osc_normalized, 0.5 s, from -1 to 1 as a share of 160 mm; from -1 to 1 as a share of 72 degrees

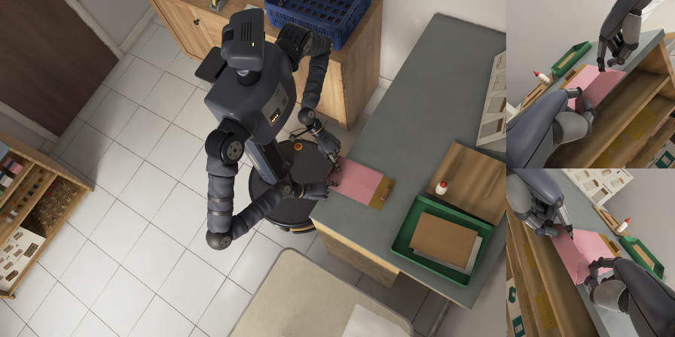R 315 -101 799, 15 13 -98, 77 61 20, 0, tips 33 78 94, 30 107 122, 5 40 64, -10 37 58, -22 38 55. L 270 48 794, 24 -10 -97, -92 31 -26, 0, tips 33 -78 95, 29 -112 120, 5 -40 64, -10 -38 59, -22 -38 55. Base. Camera 717 -478 2454, -40 18 -90, 81 53 -25

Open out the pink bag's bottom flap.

[0.131, 0.002, -0.004, 0.000, 0.000, 0.000, 1.00, 0.000, 0.000, 0.000, -0.013, 0.016, -0.009, 0.000, 0.000, 0.000, 0.000, 0.000, 0.000, 0.000, 0.000, 0.000, 0.135, -0.003, -0.004, 0.000, 0.000, 0.000, 1.00, 0.000, 0.000, 0.000, -0.003, 0.016, 0.010, 0.000, 0.000, 0.000, 0.000, 0.000, 0.000, 0.000, 0.000, 0.000, 0.000, 0.000, 0.000]
